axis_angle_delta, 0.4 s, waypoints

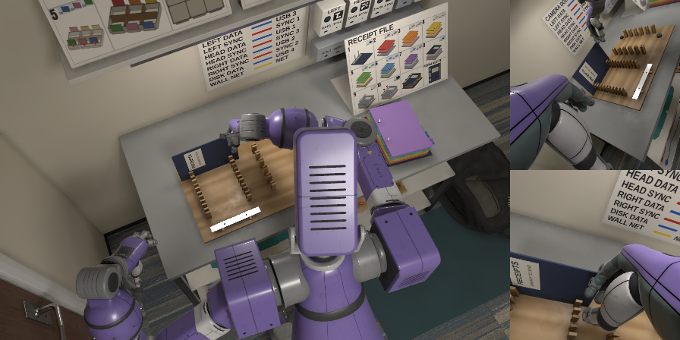R 572 95 190, -13 25 -96, 98 -11 -17, 14, tips 15 33 125, 24 62 126, 7 61 125, -10 40 66. L 240 420 301, 0 0 -100, -86 51 0, 96, tips 15 12 123, 21 -106 124, 4 -106 125, -13 -107 122. Base. Camera -166 200 1432, 45 -10 -89, -29 -96 -4

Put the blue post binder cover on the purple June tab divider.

right position: 4.9 8.7 0.2; rotation: 0.11 -0.34 0.93 13.3; gripper: 1.3; thumb: -0.1 0.0 0.0; middle: 0.0 0.0 0.0; ring: 0.0 0.0 0.0
left position: 0.0 0.0 0.0; rotation: -0.94 -0.33 0.00 0.1
